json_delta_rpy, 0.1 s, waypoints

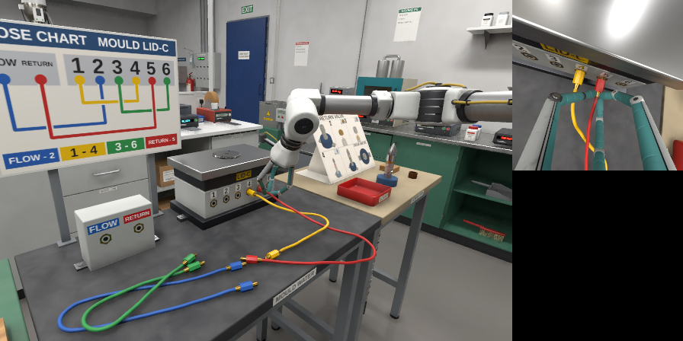R 696 -55 73, 48 -5 -87, -7 -100 1, 7, tips 0 -9 200, 4 8 200, -7 9 201. Base. Camera 18 479 429, 77 -55 -32, -57 -82 4

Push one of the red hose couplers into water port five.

{"arm": {"position": {"x": 17.4, "y": -1.5, "z": 3.5}, "rotation": {"roll": 0.3, "pitch": -0.5, "yaw": -0.3}, "grip": 0.00, "thumb": {"thumb_x": 0.0, "thumb_y": 4.5, "thumb_z": -1.0}, "index": {"index_x": 3.0, "index_y": -8.5, "index_z": -1.0}, "middle": {"middle_x": 1.5, "middle_y": -6.1, "middle_z": -0.5}}, "base": {"forward": 0.2, "left": 0.0, "turn_left": 0.0}}
